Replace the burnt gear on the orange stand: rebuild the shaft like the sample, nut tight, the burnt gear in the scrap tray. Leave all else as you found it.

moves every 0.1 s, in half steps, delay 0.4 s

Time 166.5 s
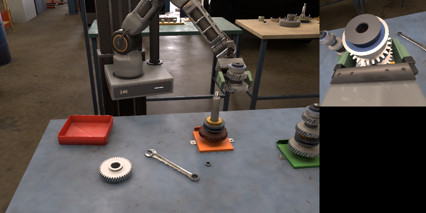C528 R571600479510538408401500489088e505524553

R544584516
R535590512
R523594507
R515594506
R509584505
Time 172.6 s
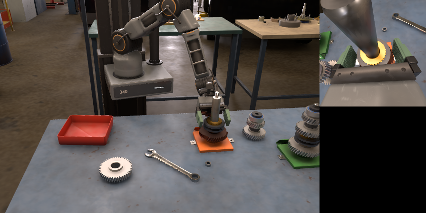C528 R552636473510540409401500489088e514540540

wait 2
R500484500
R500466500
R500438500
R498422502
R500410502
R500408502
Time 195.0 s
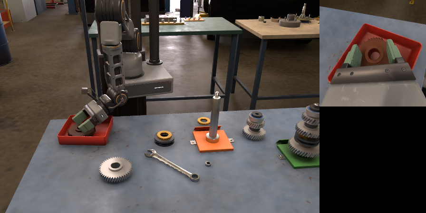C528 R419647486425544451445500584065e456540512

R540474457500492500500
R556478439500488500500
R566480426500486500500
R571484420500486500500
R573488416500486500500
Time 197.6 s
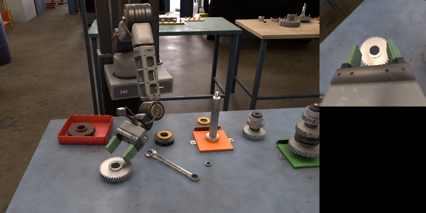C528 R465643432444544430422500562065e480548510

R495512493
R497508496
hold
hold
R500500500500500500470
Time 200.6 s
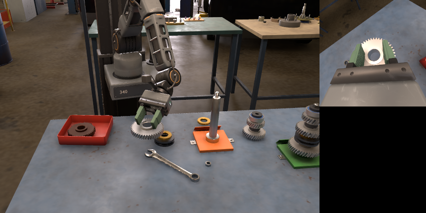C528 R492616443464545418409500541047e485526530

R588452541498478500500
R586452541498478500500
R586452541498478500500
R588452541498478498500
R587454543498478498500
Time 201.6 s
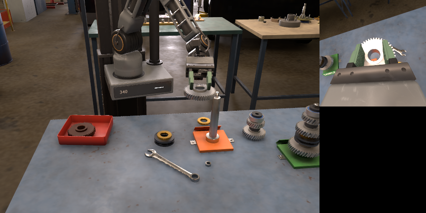C528 R537593465498544410400501502047e489515552

R507510505500498500500
hold
hold
hold
hold
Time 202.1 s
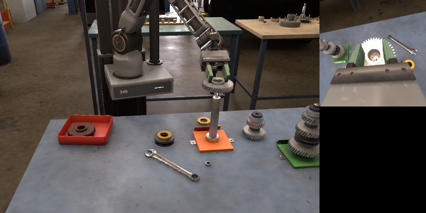C528 R552592473509544411400500490047e493516554

hold
hold
R498494502
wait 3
R500506502
R500516502
R500524502
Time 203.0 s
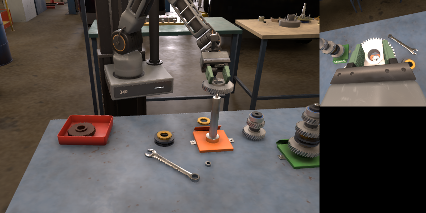C528 R552592473509544411401500490047e492516554

R500526502
R498526502
R498526502
R498532502
R498542502
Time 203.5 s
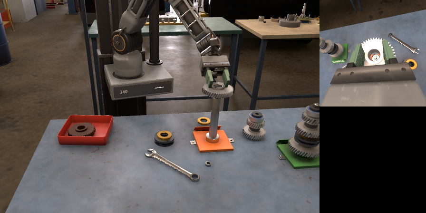C528 R552597473509544411401500490047e495518553

R500554502
R500564502
R500568502
R498568502
R498568504
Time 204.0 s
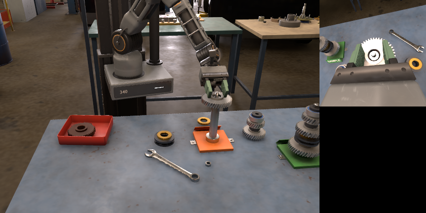C528 R552609473509544411401500490047e501523549

R500566504
R500562504
R500554502
R498538502
R498526502
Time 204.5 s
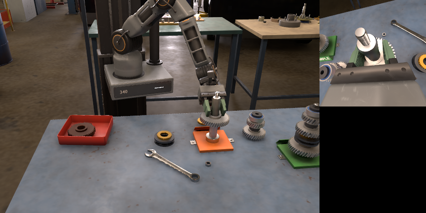C528 R552628473509544411401500490047e510534542

R500516502
R500514502
hold
hold
R498502500500500500526
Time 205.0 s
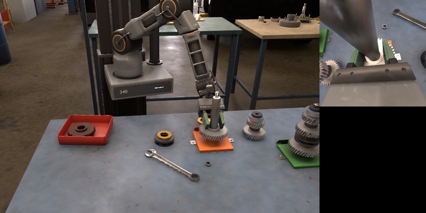C528 R552639473509544411401500490047e514541539

hold
hold
hold
hold
hold
R500500504
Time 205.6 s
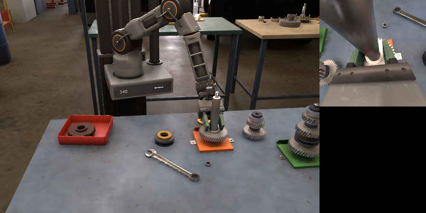C528 R552641473509544411401500490051e515543539

R498498514
R497494528
R496492550
R494494568
R493500584
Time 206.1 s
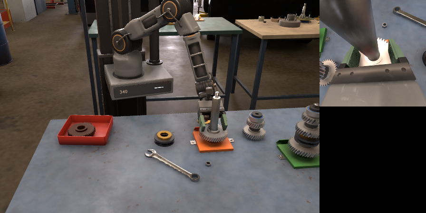C528 R552641473509544411401500490073e515543539

R492508594
R493516600500502500500
R494520598
R493520588500502500500
R493518574
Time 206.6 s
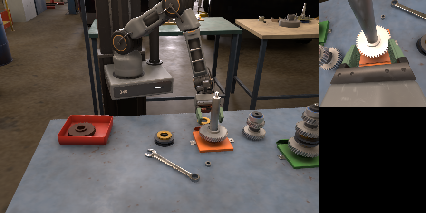C528 R551640491509544411401500490073e518538550

R495514554500502500500
R497510536
R500506518
hold
hold
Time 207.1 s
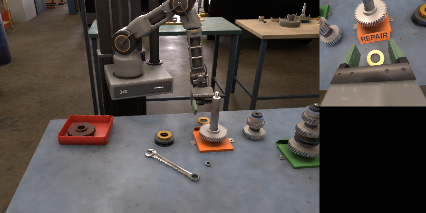C528 R549644512509543410400500491073e524540561

hold
hold
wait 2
R502500498
hold
R500500500
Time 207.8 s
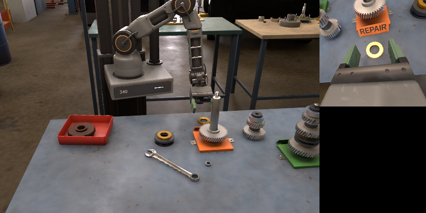C528 R549646517508544410400500491073e525541565

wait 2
R501506494
R500514488
R500522482
R502526480
R502524482
R500518486
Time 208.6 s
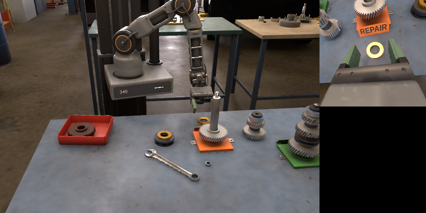C528 R549647516508544410400500491073e526542564

R501512490
R501512492
R501508494
hold
hold
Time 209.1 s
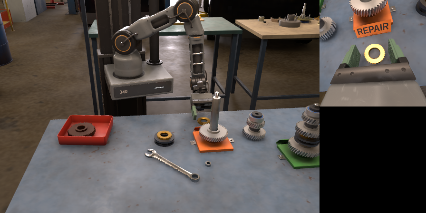C528 R549652512508544410400500491073e528547560

hold
R500500500500500500470
R498500502
hold
hold
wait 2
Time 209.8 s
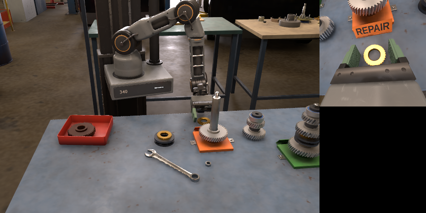C528 R549654511508544410400500491073e528548559

hold
hold
hold
hold
hold
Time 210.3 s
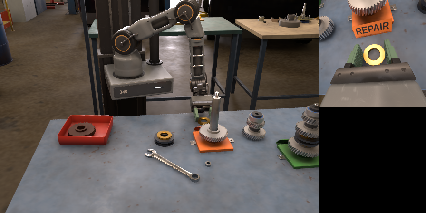C528 R549654511508544410400500491055e528548560

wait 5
R500484500
R500466500
R500442498
R499424496
R499408492
R500400486
R501398478
R502400470500500500500
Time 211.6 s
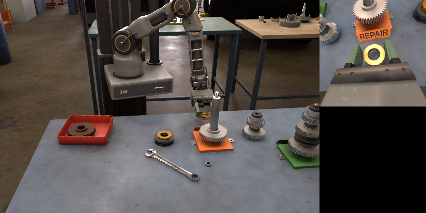C528 R549642511508544410400500491055e522538561

R503404460
R502410450
R506420438
R507428428500498500500
R506438418
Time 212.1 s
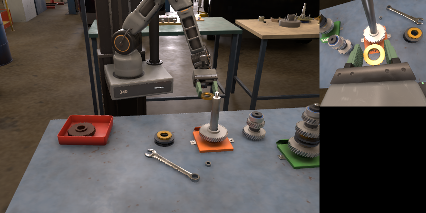C528 R550616504508544411400500491055e504520562

R507446414
R506464420
R506482432498498500500
R504502454
R503516478
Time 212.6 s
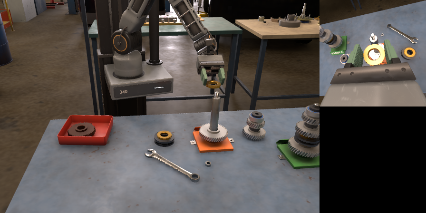C528 R551597484509545411400500490055e494515558

R501516494
hold
hold
hold
R500510500
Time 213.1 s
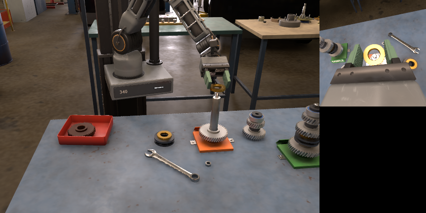C528 R552597473510544411401500489055e495517553

R500520500
R500528500
R500528500
R500528500
R500530500
R500536500
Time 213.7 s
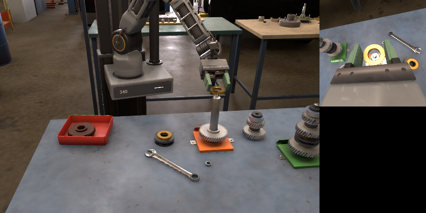C528 R552600473510544411401500489055e497519551

R500544502
R500554500
R500564500
R500570500
R500570500
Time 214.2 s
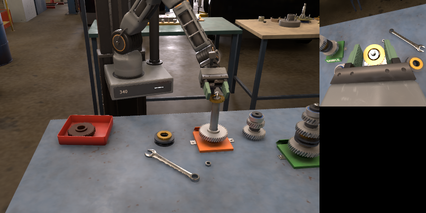C528 R552609473510544411401500489055e502524548

R500566502
R500560502
R500544500
R500532500
R500522500
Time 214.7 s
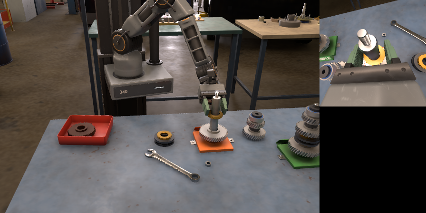C528 R552627473510544411401500489055e511534542

R500518500
R500510500
hold
hold
R500502500502500500539
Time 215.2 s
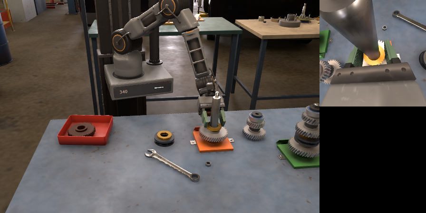C528 R553637473510544411401500489055e514540540

hold
hold
hold
hold
hold
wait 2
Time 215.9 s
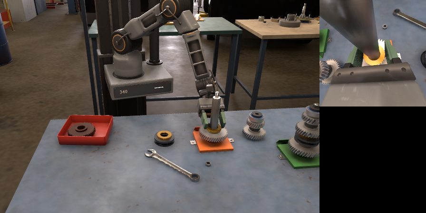C528 R553638473510544411401500489061e515541540

hold
hold
R499498508
R497496522
R493492539
R489490557
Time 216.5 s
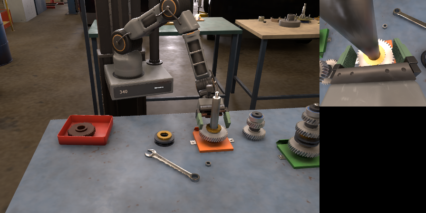C528 R553639473510544411401500489094e515541539

R474488559498502500500
R451492552498506500500
R430498531498510500500
R408504509498512500500
R396508491498514500500
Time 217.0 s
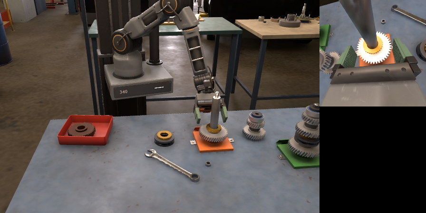C528 R551637483510544411401500489094e515538544

R396510481498514500500
R402512478498514502500
R408514476498512502500
R418518478498512500500
R436522484500510500500
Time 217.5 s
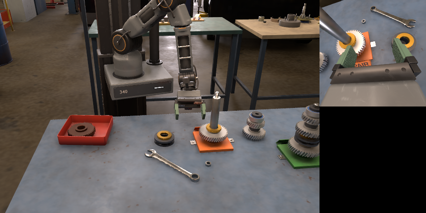C528 R528637487501542409400501499094e511533544

R459526491
R480528496
R494522497498502500500
hold
hold
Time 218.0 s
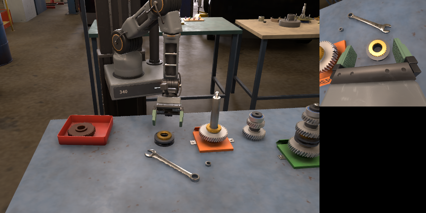C528 R507642481492541409400500509094e505536533

hold
R499508494
R500516488
R498522482
R499524480
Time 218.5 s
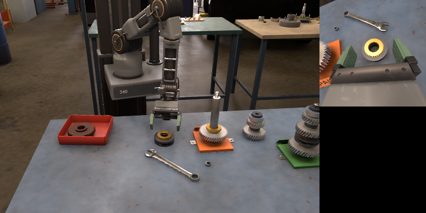C528 R505645481491540409401501510094e506540530

R498522484
R500516486
R500514488
R499512490
hold
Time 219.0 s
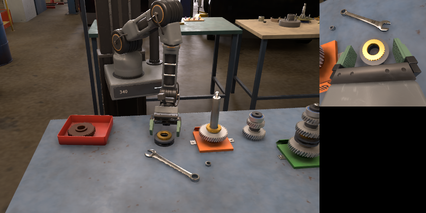C528 R505651477491541409401500510094e506546525

R500502498
R500500500
hold
R500500500500500500474
hold
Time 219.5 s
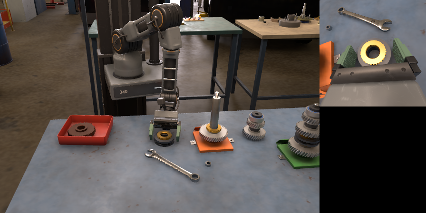C528 R505654475491541409401500510094e506548523

hold
hold
hold
hold
hold
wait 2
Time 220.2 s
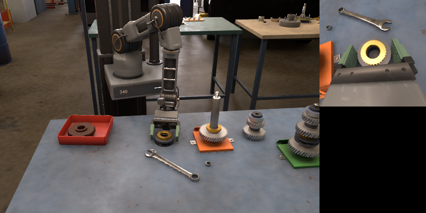C528 R505654475491541409401500510079e506548523

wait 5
R498486500
R500466500
R504438500
R508416503500498500500
R518400500
R526396499498496500500
R538400499498494500500
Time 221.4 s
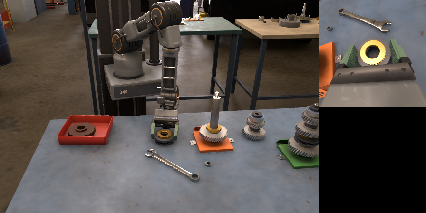C528 R505649474491541409401500510079e504542526

R547404498498494500500
R557406497498494500500
R565414498498492500500
R571418499498490500500
R575422497500490500500
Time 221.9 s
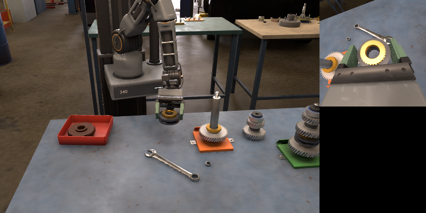C528 R511627475494541409400500507079e496525539

R579424498500490500500
R579428498498490500500
R579436498498490500500
R575454497498490500500
R563482498498492500500
